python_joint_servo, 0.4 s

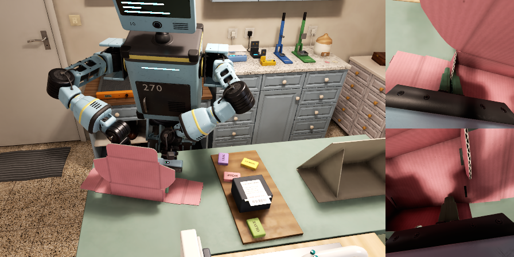R joints 112 23 -116 96 95 -58 72, 468 -72 22, 0 13 -99, -3 -99 -13, 0. L joints 112 21 -125 105 37 -61 110, 552 92 27, 67 -2 -74, -2 -100 1, 2. Torso joints 477. Base. Camera 1316 277 870, -81 -9 -57, -12 99 2
right.servo_j([1.958, 0.399, -2.028, 1.682, 1.664, -1.019, 1.257])
right.gripper.move(0.000)
left.servo_j([1.962, 0.364, -2.182, 1.838, 0.643, -1.072, 1.913])
left.gripper.move(0.002)
torso.move(0.477)
base.move(0.000, 0.000, 0.000)

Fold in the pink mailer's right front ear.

right.servo_j([2.034, 0.397, -1.994, 1.616, 1.676, -1.113, 1.196])
left.servo_j([1.943, 0.361, -2.190, 1.839, 0.595, -1.088, 1.945])
left.gripper.move(0.003)
